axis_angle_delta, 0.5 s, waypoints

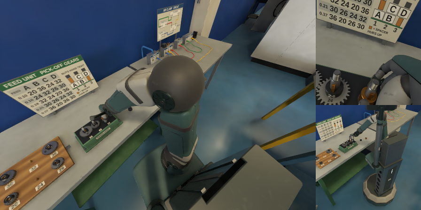R 464 236 909, -1 37 -93, 100 0 -1, 12, tips 18 28 107, 18 65 108, 6 45 63. Base. Camera 5 133 1462, 53 -33 -78, -53 -85 0

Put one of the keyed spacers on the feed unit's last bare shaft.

position: -0.1 0.0 -0.1; gripper: 1.6; thumb: 0.0 -0.3 0.0; index: 0.0 0.3 0.0; middle: 0.0 0.0 0.0
base: 0.0 0.0 0.0
